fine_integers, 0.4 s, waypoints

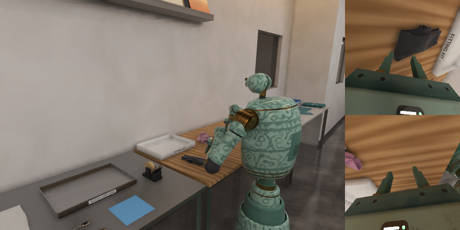R 429 -244 143, 4 26 -97, -99 -8 -7, 54. L 370 129 80, 44 0 -90, 89 -15 44, 47. Base. Camera -474 1359 706, 68 -70 -22, -71 -70 -1
42852,-24405,14265,-21473,19698,2071,5373,36963,12916,7965,21275,18186,4940,4652,0,0,0

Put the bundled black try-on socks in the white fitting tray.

42876,-24407,14249,-21473,19697,2076,5373,39365,13921,9977,21070,20674,2854,5652,2,0,0
